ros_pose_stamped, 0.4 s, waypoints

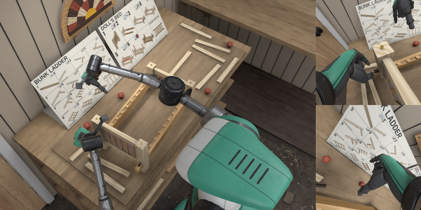R 707 -317 183, -27 -13 -95, 94 -26 -23, 72, tips 15 -12 123, 15 106 123, 6 44 74, -10 40 66, -22 39 59. L 607 -78 161, -8 -35 -93, -99 15 3, 13, tips 15 -27 124, 15 -67 125, 7 -44 74, -10 -40 66, -21 -39 60. Base. Camera 111 422 1320, 21 -54 -82, -93 -36 0
right_pose: {position: {x: 0.7069, y: -0.3166, z: 0.1829}, orientation: {x: -0.780, y: -0.607, z: 0.149, w: 0.034}}
right_gripper: {position: 0.0716}
right_thumb: {thumb_x: 0.0152, thumb_y: -0.0118, thumb_z: 0.1232}
right_index: {index_x: 0.0150, index_y: 0.1060, index_z: 0.1235}
right_middle: {middle_x: 0.0061, middle_y: 0.0435, middle_z: 0.0740}
right_ring: {ring_x: -0.0101, ring_y: 0.0403, ring_z: 0.0659}
right_little: {little_x: -0.0217, little_y: 0.0393, little_z: 0.0591}
left_pose: {position: {x: 0.6070, y: -0.0780, z: 0.1607}, orientation: {x: 0.644, y: -0.743, z: 0.108, w: 0.147}}
left_gripper: {position: 0.0132}
left_thumb: {thumb_x: 0.0151, thumb_y: -0.0270, thumb_z: 0.1241}
left_index: {index_x: 0.0152, index_y: -0.0670, index_z: 0.1252}
left_middle: {middle_x: 0.0066, middle_y: -0.0436, middle_z: 0.0739}
left_ring: {ring_x: -0.0098, ring_y: -0.0398, ring_z: 0.0659}
left_little: {little_x: -0.0211, little_y: -0.0388, little_z: 0.0598}
base: {forward: 0.0000, left: 0.0000, turn_left: 0.000}

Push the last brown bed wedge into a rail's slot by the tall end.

right_pose: {position: {x: 0.7078, y: -0.3164, z: 0.1822}, orientation: {x: -0.780, y: -0.607, z: 0.149, w: 0.034}}
right_gripper: {position: 0.0717}
right_thumb: {thumb_x: 0.0148, thumb_y: -0.0120, thumb_z: 0.1232}
right_index: {index_x: 0.0151, index_y: 0.1051, index_z: 0.1238}
right_middle: {middle_x: 0.0063, middle_y: 0.0437, middle_z: 0.0738}
right_ring: {ring_x: -0.0103, ring_y: 0.0413, ring_z: 0.0643}
right_little: {little_x: -0.0211, little_y: 0.0395, little_z: 0.0584}
left_pose: {position: {x: 0.6070, y: -0.0780, z: 0.2107}, orientation: {x: 0.644, y: -0.744, z: 0.107, w: 0.144}}
left_gripper: {position: 0.0129}
left_thumb: {thumb_x: 0.0149, thumb_y: -0.0270, thumb_z: 0.1242}
left_index: {index_x: 0.0149, index_y: -0.0667, index_z: 0.1253}
left_middle: {middle_x: 0.0065, middle_y: -0.0439, middle_z: 0.0733}
left_ring: {ring_x: -0.0099, ring_y: -0.0403, ring_z: 0.0659}
left_little: {little_x: -0.0209, little_y: -0.0387, little_z: 0.0599}
base: {forward: 0.0000, left: 0.0001, turn_left: 0.000}
